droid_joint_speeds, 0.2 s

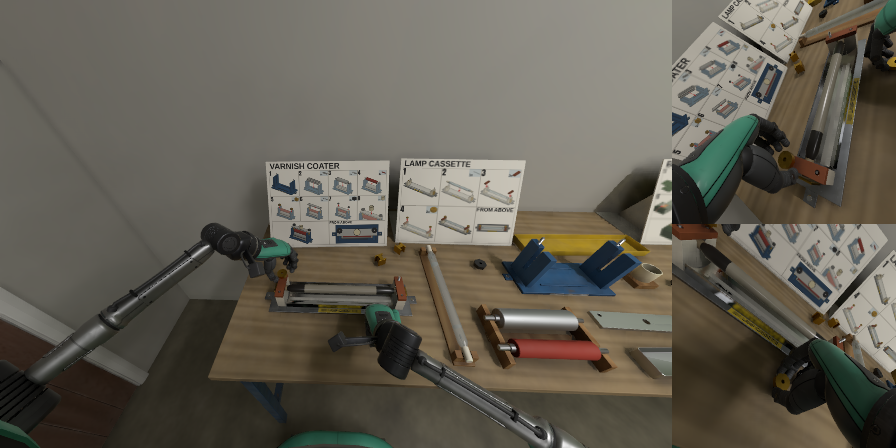R joints 10 37 -55 121 -6 -76 64, 350 -79 17, 1 1 -100, 100 0 1, 19, tips 15 29 124, 21 63 125, 4 64 125, -12 58 122, -28 60 109. L joints 26 44 -35 102 57 -60 -12, 481 162 86, 0 0 -100, -71 70 0, 34, tips 15 -22 125, 21 -71 125, 4 -72 125, -13 -72 122, -28 -73 109. Torso joints 354. Base. Camera 100 3 600, 76 2 -65, 3 -100 0

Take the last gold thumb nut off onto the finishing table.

[0.00, 0.00, 0.00, 0.00, 0.00, 0.00, 0.00, 0.95, 0.000, 0.000, 0.000, 0.000, 0.000, 0.000, 0.000, 0.000, 0.000, 0.000, 0.000, 0.000, 0.000, 0.000, 0.000, 0.00, 0.00, 0.00, 0.00, 0.00, 0.00, 0.00, 0.86, 0.000, -0.029, 0.000, 0.000, 0.033, 0.000, 0.000, 0.031, 0.001, 0.000, 0.033, 0.000, -0.001, 0.031, 0.000, 0.000, 0.000, 0.000, 0.00]
